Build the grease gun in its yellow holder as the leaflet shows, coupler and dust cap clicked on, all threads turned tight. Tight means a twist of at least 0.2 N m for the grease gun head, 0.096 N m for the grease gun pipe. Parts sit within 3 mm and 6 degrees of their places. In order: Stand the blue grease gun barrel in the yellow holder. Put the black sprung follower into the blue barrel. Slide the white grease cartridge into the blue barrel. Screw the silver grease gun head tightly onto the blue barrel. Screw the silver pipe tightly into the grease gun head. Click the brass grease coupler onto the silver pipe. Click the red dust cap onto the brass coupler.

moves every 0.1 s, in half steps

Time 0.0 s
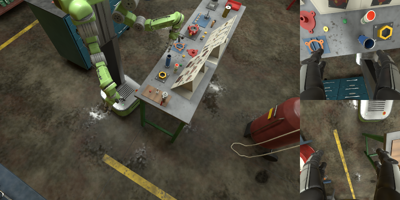C562 R446761374500600500563500577126t518426647i518574647m482574647r482426647e417723441 L554761522500600500437500423126t518574647i518426647m482426647r482574647e484725538

R498498501 L498500501t500499500i500501500m500501500r500499500
L496500480500512500500t500494500i500506500m500506500r500494500
L493502446500530500500t500488500i500512500m500512500r500488500
R499500503 L485504416500546500500t500489500i500512500m500512500r500488500
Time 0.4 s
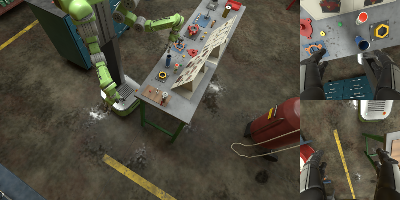C562 R446761374500600500563500577126t518426647i518574647m482574647r482426647e417723441 L553762515500600501426500432114t518565647i518435647m482435647r482565647e484725537

L474504401500556500500t500491500i500511500m500511500r500489500
L464504396498562501500t500494500i500511500m500511500r500489500
Re500498500 L453504397498566501500t500495500i500511500m500511500r500489500e501514477
L445504402498566501500t500495500i500511500m500511500r500489500
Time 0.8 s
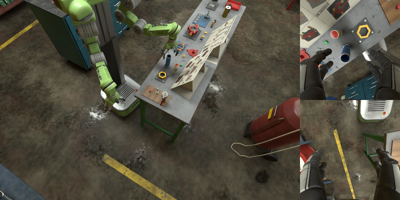C562 R446762374500600500563500577126t518426647i518574647m482574647r482426647e417723441 L545763493500600501404501472093t518557647i518448647m482448647r482552647e484727532

L438504407498566501500t500493500i500511500m500511500r500489500
L429504414498564501500t500492500i500511500m500511500r500489500
L423506420498564501500t500492500i500512500m500512500r500488500
L426506436498556501500t500491500i500512500m500512500r500488500
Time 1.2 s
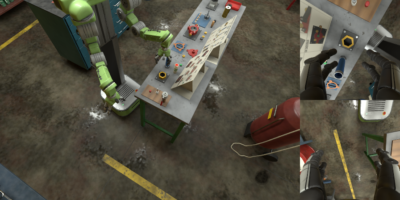C562 R446762374500600500563500577126t518426647i518574647m482574647r482426647e417723441 L531764475501600501402501518071t518547647i518461647m482461647r482539647e482729528

L438502453498542501500t500491500i500512500m500512500r500488500
L457502472499526503500t500491500i500505500m500505500r500495500
L477500489499514503500t500490500i500505500m500505500r500495500
L491500497t500489500
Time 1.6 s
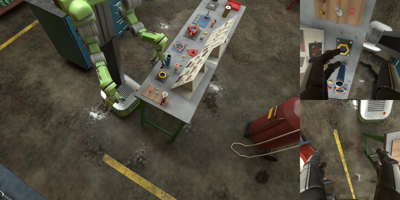C562 R446762374500600500563500577126t518426647i518574647m482574647r482426647e417723441 L523765470500600501406500535051t518536647i518469647m482469647r482531647e479729527

L496500501498502501500t500493499i500513497m500513497r500486497
Lt500498500i500501500m500501500r500499500
Lt500496499i500503499m500503499r500497499
L499498503t500498500i500495501m500495501r500506501
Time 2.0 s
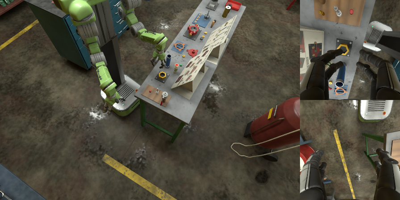C562 R446762374500600500563500577126t518426647i518574647m482574647r482426647e417723441 L523765470500600500406500535039t518529646i518474646m482474646r482525646e479730527

hold
hold
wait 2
L499498504
hold
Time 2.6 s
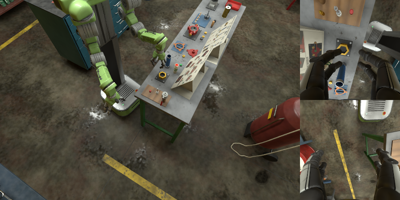C562 R446762374500600500563500577126t518426647i518574647m482574647r482426647e417723441 L523765470500600500406500535041t518529646i518472646m482472646r482529647e479729527

hold
hold
B500503500
B499511500
B498522500
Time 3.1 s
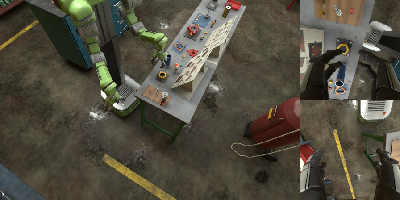C562 R447762375500600500563500577126t518426647i518574647m482574647r482426647e418723442 L523765470500600500406500535041t518529646i518472646m482472646r482529647e480729529

B497533500
B496543500
B496551500
B495558501
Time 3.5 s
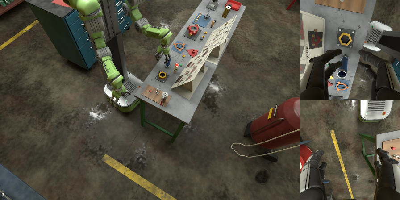C562 R455762387500600500563500577126t518426647i518574647m482574647r482426647e427723457 L531765483500600500406500535041t518529646i518472646m482472646r482529647e490729543

B495562501
B494564500
R498498501 B495564500
B495562500
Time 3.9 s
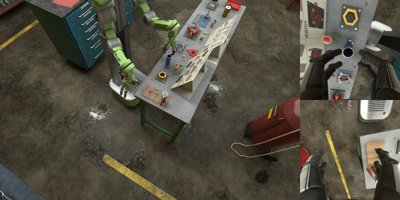C562 R472761411500600500563500578126t518426647i518574647m482574647r482426647e442723478 L548765507500600500406500535041t518529646i518472646m482472646r482529647e505729565

B495559500
B495553500
B496545501
B497536501
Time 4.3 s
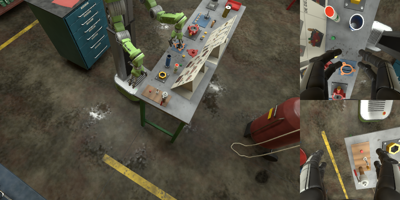C562 R485761431500600500563500578126t518426647i518574647m482574647r482426647e455723497 L562765527500600499406500535041t518529646i518472646m482472646r482529647e517729584

B498526500
B499514500
hold
hold
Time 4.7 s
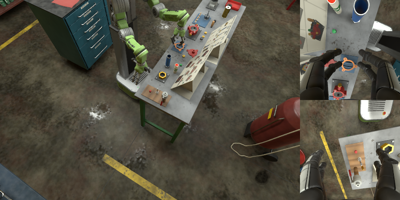C562 R490761437500600500563500578126t518426647i518574647m482574647r482426647e460723503 L566765533500600500406500535041t518529646i518472646m482472646r482529647e522729590

hold
hold
hold
hold
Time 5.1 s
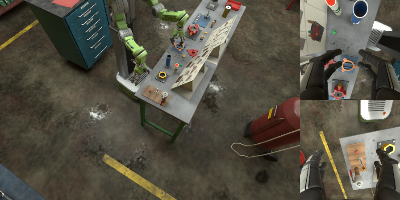C562 R489762436500600500563500578126t518426647i518574647m482574647r482426647e459723503 L565765532500600500406500535041t518529646i518472646m482472646r482529647e521729590

L484500476500520500500
L462502443500540500500
L448504418500554500500e505498456
L443506409500560500500e503492451
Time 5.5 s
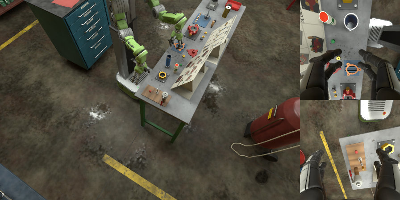C562 R489761436500600500563500578126t518426647i518574647m482574647r482426647e459723503 L559765522500600500417500556041t518529646i518472646m482472647r482529647e522729584

L446508412498560501500e500488449
L452512425498554501500e498490456
L468518454498536501500e498496473
L485522480497518499500e497506490
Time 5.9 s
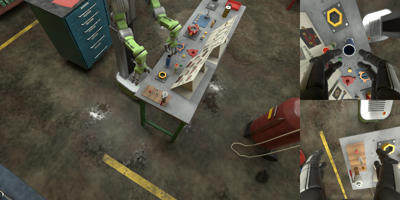C562 R489762436500600500563500578126t518426647i518574647m482574647r482426647e459723503 L549768506500600501443499582041t518529646i518472647m482472647r482529647e522727575

L496516495
L498508501498502501500
hold
hold
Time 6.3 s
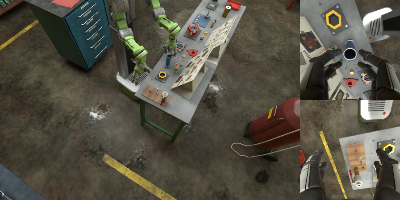C562 R489761436500600500563500578126t518426647i518574647m482574647r482426647e459723503 L549771505500600500446500584041t518529646i518472647m482472647r482529647e522728575

hold
L498516501498500501500
L498534501
L499544503
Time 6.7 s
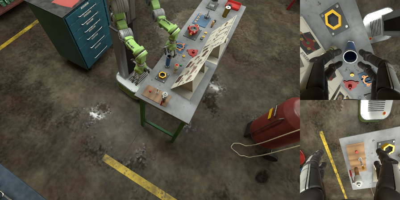C562 R489761436500600500563500578126t518426647i518574647m482574647r482426647e459723503 L548775505500600500446500584041t518529646i518472647m482472647r482529647e522730575

L501542502
L499532503
L499520503
L499508503
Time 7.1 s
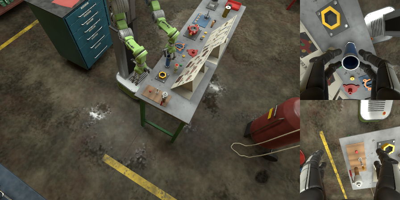C562 R489761436500600500563500578126t518426647i518574647m482574647r482426647e459723503 L548782505500600500446500584041t518529646i518472647m482472647r482529647e522733576

L499504503
hold
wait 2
L501500504t500495500i500505500m500505500r500495500
L500500506
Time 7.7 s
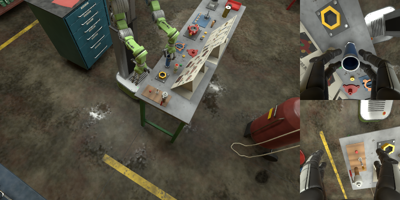C562 R489761436500600500563500578126t518426647i518574647m482574647r482426647e459723503 L548782505500600500446500584040t518528646i518472647m482472647r482528647e521734576

L500500506t500495500i500505500m500505500r500495500
Lt500495500i500505500m500505500r500495500
Lt500495500i500505500m500505500r500495500
Lt500495500i500505500m500505500r500495500
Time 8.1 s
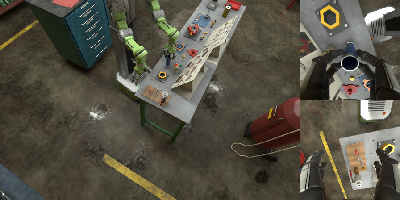C562 R489761436500600500563500578126t518426647i518574647m482574647r482426647e459723503 L548782505500600500446500584027t518521646i518478647m482478647r482522647e521734576

Lt500498500i500505500m500505500r500495500
Lt500501500i500499500m500505500r500495500
Lt500494499i500508498m500507498r500493498
Lt500484494i500521491m500520491r500480491
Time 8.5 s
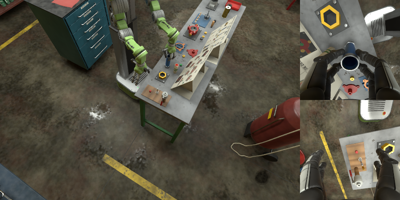C562 R489761436500600500563500578126t518426647i518574647m482574647r482426647e459723503 L548782505500600500446500584023t519519647i518480647m482482647r482518647e521734576

L499496503t500479491i500529487m500527487r500473487
L498486501500502500500r500475488
L494458489500506500500t499481491i500528487m500526487r500475488
L487432475500512500500t499479490i500531484m500529485r500471485
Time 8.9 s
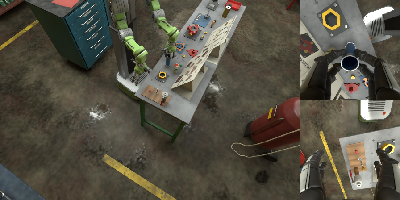C562 R489761436500600500563500578126t518426647i518574647m482574647r482426647e459723503 L548777504500600500448500586019t519517646i518482646m482484646r482516645e522732575

L481414454499518498500t499476488i500534481m500532482r500468483
L473414437500524500500t499475487i500535480m500533481r500467481
L466430421500532500500
L463456411500536500500
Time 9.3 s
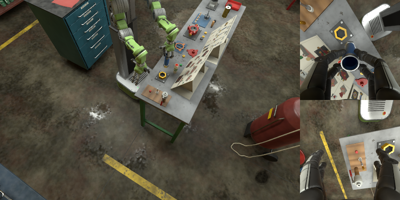C562 R489761436500600500563500578126t518426647i518574647m482574647r482426647e459723503 L542762489500600500466500594018t520516645i518483646m482484645r482516645e522721563

L461498412498536501500
L466532421498534501500
L478546451497522499500
L489538480496510499500
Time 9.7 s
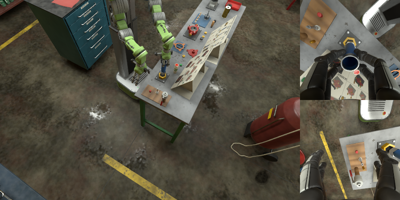C562 R489762436500600500563500578126t518426647i518574647m482574647r482426647e459723503 L536768474500600501485499599018t520516645i518483646m482485645r482516645e521719549

L497526499
L499512504
L501504504
hold
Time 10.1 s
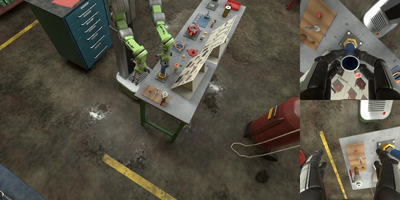C562 R489761436500600500563500578126t518426647i518574647m482574647r482426647e459723503 L536771475500600500486500599018t520516645i518483646m482485645r482516645e521722550

L501498502500502500500
hold
hold
Lt498476488i501535481m501533482r501467482
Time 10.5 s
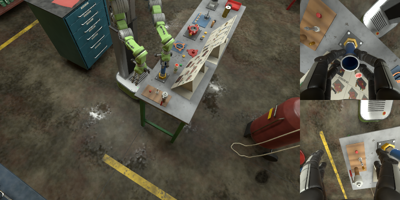C562 R489762436500600500563500578126t518426647i518574647m482574647r482426647e459723503 L536771474500600500487500599018t520516645i518483646m482485645r482516645e521722549

hold
Li501535481m501533482r501467482
Li501535481m501533482r501467482
L501500504i501535481m501533482r501467482
L502506508501500502500i501535481m501533482r501467482
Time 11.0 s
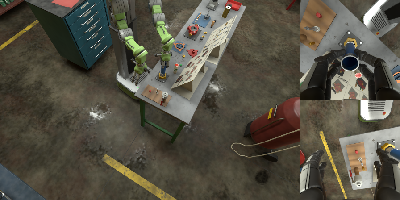C562 R489762436500600500563500578126t518426647i518574647m482574647r482426647e459723503 L536771474500600500487500599018t520516645i518483646m482485645r482516645e521722550

L502510508i502535480m502533481r502467482
L500514506i502535480m502533481r502467482
L499522504i502535481m502533482r502467482
L499532503500502500500i502535481m502533482r502467482
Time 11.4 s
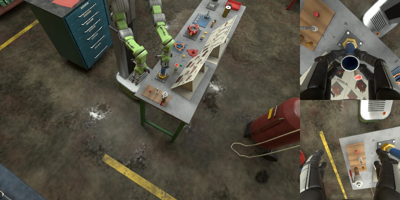C562 R489761436500600500563500578126t518426647i518574647m482574647r482426647e459723503 L536775475499600500487500599018t520516645i518483646m482485645r482516645e522724550

L499530503500504500500i502535481m502533482r502467482
L499520503i502535480m502533481r502467482
L499510503i502535480m502533481r502467482
L499504504i502535480m502533481r502467482
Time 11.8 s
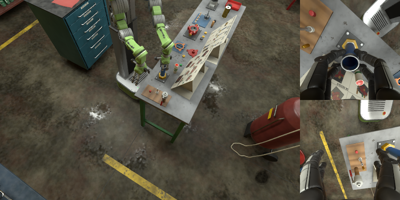C562 R489762436500600500563500578126t518426647i518574647m482574647r482426647e459723503 L536780475499600500489500599018t520516645i518483646m482485645r482516645e522726550

Lt497476488i502535481m502533482r502467482
Li502535481m502533482r502467482
Li502535480m502533481r502467482
Lt498476488i502535480m502533481r502468482
Li502535480m502533481r502468482
Li502535480m502533481r502468482
L501500502t499481492i502528487m502526488r502475488
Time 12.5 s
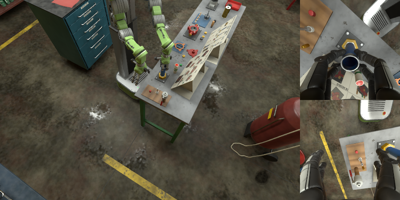C562 R489762436500600500563500578126t518426647i518574647m482574647r482426647e459723503 L536780475499600500489500599018t519517645i518483646m482484645r482516645e521726550

Lt499494498i501510497m501509497r501491497
L499498504t500501500i500499500m500499500r500501500
Lt500501500i500499500m500499500r500501500
Lt500501500i500499500m500498500r500501500
Lt500502500i500499500r500501500
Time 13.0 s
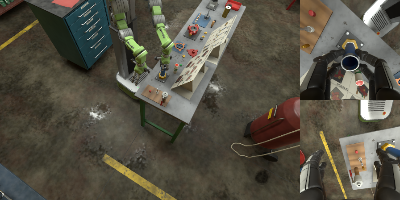C562 R489762436500600500563500578126t518426647i518574647m482574647r482426647e459723503 L536780475499600500489500599023t520519646i518480646m482482646r482518646e522726550

Lt499506500i500495500m500494500r500506500
Lt499508500i500493500m500491500r500508500
L501498502i500492500r500509500
Lt499503500i500496500m500495500r500505500
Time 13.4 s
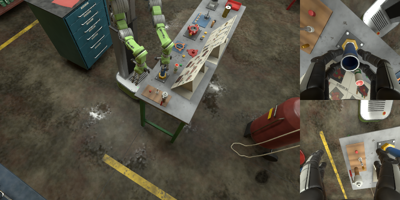C562 R489761436500600500563500578126t518426647i518574647m482574647r482426647e459723503 L536780475499600500489500599035t519526646i518475646m482476646r482524646e522726550

Li500499500m500499500r500501500
hold
hold
L499466504r500500501
L501434504t500494499i500509498m500508499r500493499
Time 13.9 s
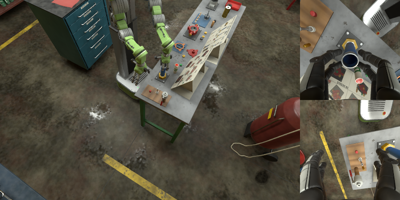C562 R489762436500600500563500578126t518426647i518574647m482574647r482426647e459723503 L536778475499600500489500599039t518527646i518473646m482473646r482527646e522725550

L509408510500502500500t500499500i500502500m500501500r500499500
L521402520500504500500t500496500i500507499m500506499r500493499
L544410538500510500500t500501501i500498501m500498501r500501501
L564432555502514499500
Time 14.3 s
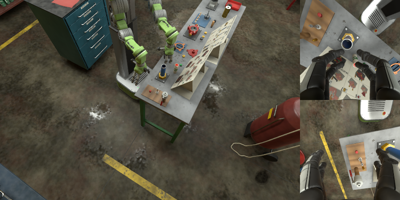C562 R489762436500600500563500578126t518426647i518574647m482574647r482426647e459723503 L543758480499600499494501600031t518524646i518478646m482477646r482523646e524716552

L579458569502516499500r500503501
L586478575502516499500
L587496579502518499500
L586506581502518499500
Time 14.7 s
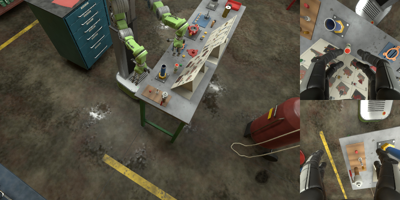C562 R489761436500600500563500578126t518426647i518574647m482574647r482426647e459723503 L560754495500600499506501600033t518525647i518476646m482475647r482525647e529715561

L584512582502518499500
L582516583502518499500
L580522583502518499500
L580524583502518499500
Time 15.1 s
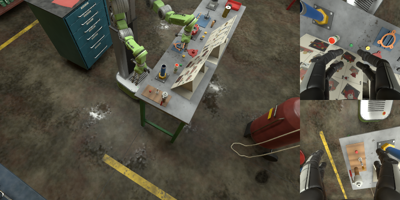C562 R489761436500600500563500578126t518426647i518574647m482574647r482426647e459723503 L578758512499600500519500598033t518525647i518476646m482475647r482525647e534719570

L578526584500518500500
L575528583500518500500
L574530583501518497500
L572532584501518497500
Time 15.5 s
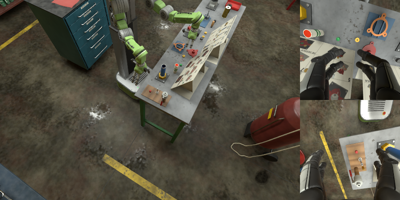C562 R489761436500600500563500578126t518426647i518574647m482574647r482426647e459723503 L594764529499600500532501595033t518525647i518476646m482475647r482525647e539725577

L572534584501516497500
L572534584502516499500
L570534585500516500500
L568534585499518498500
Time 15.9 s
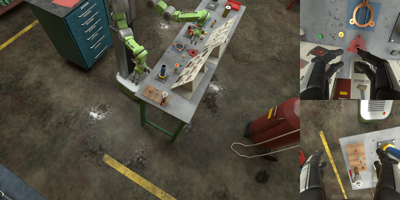C562 R489761436500600500563500578126t518426647i518574647m482574647r482426647e459723503 L609772546498600499543501590033t518525647i518476646m482475647r482525647e545731583

L566536586501518497500
L564536586501516497500
L564538586501516497500
L562538587499516498500
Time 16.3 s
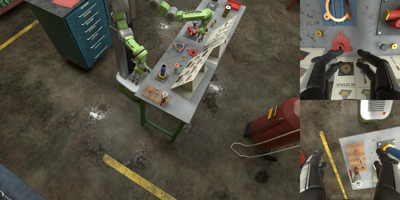C562 R489761436500600500563500578126t518426647i518574647m482574647r482426647e459723503 L623780564499600500554501584033t518525647i518476646m482475647r482525647e552736588

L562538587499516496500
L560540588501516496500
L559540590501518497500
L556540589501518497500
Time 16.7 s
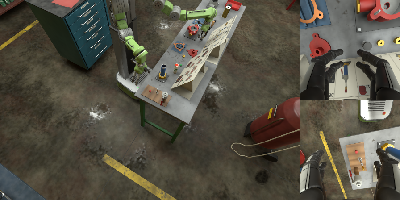C562 R489761436500600500563500578126t518426647i518574647m482574647r482426647e459723503 L636789583498600499564501577034t518525647i518475646m482475647r482525647e560738595

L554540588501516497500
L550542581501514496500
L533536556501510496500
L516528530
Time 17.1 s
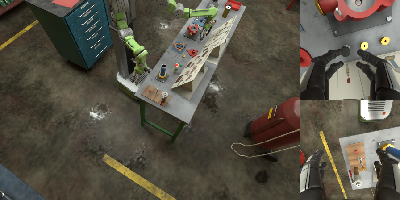C562 R489761436500600500563500578126t518426647i518574647m482574647r482426647e459723503 L645797597499600499571501570034t518525647i518475646m482475647r482525647e568736601

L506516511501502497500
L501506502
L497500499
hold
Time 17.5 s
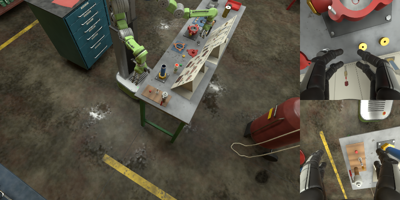C562 R489761436500600500563500578126t518426647i518574647m482574647r482426647e459723503 L645799598500600500571500570034t518525647i518475646m482475647r482525647e568736601

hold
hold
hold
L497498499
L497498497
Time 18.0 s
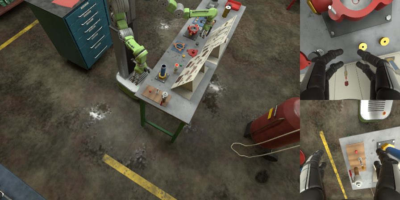C562 R489761436500600500563500578126t518426647i518574647m482574647r482426647e459723503 L645799598500600500571500570034t518525647i518475646m482475647r482525647e568736601

hold
hold
hold
L489474491500516500500t500498499i500503499m500503499r500497499
L481452479500534500500t500494498i500508498m500508498r500491498
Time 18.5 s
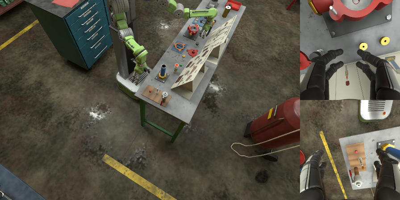C562 R489761436500600500563500578126t518426647i518574647m482574647r482426647e459723503 L645797597500600500574500567033t518525647i518476646m482476646r482524647e567737601

L469456462500562500500t500498500i500502500m500502500r500497500
L455476447500586500500t500496500i500506499m500506499r500494499
L448494439500598500500t500502501i500497501m500497501r500504501
L448504439500598500500i500497501m500497501
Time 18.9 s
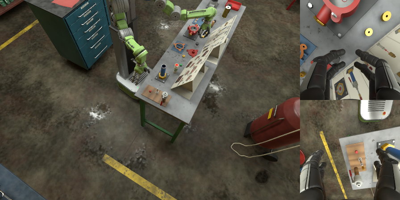C562 R489761436500600500563500578126t518426647i518574647m482574647r482426647e459723503 L637792587501600500598499518024t518520646i518481645m482481646r482519646e560740597

L452514442501596502500
L455522447501588502500
L469526464499560503500
L484526482498532501500
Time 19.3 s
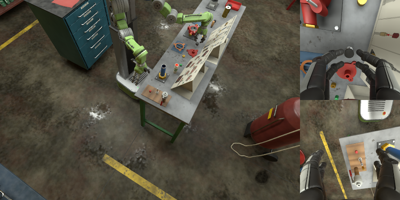C562 R489761436500600500563500578126t518426647i518574647m482574647r482426647e459723503 L629795577500600500593500462029t518523646i518477646m482477647r482523646e554745594

L494518494500512500500
L497508497500504500500
L498502501
hold
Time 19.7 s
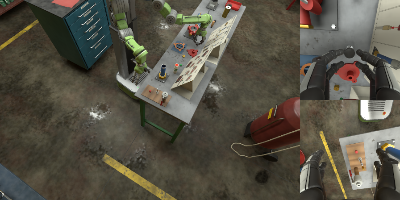C562 R489761436500600500563500578126t518426647i518574647m482574647r482426647e459723503 L628799575500600500589500454030t518523646i518477646m482477647r482523646e553746593

hold
hold
L497516503
L497532505497502499500
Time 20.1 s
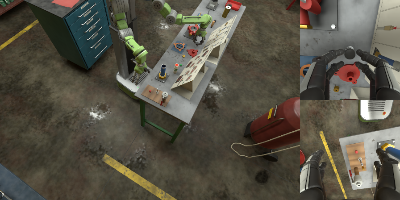C562 R489761436500600500563500578126t518426647i518574647m482574647r482426647e459723503 L627801576500600500589500454030t518523646i518477646m482477647r482523646e553746594

L497532505
L499520503
L499510503
L498504501
